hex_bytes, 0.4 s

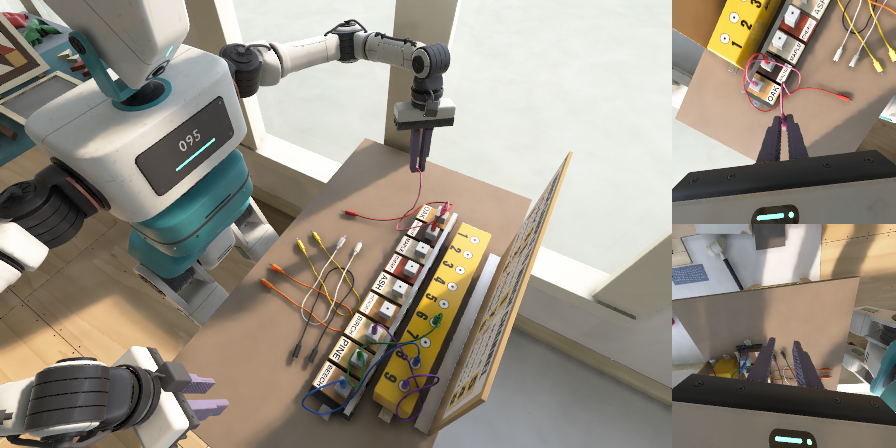R -230 618 115, 19 97 18, -67 0 74, 33. L 181 640 653, 1 99 -17, -100 0 -9, 11. Base. Camera 788, -3 80 60, 100 4 0

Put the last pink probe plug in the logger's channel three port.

800800800800800800BEFD3871B7517DDCA283AFF1800800800
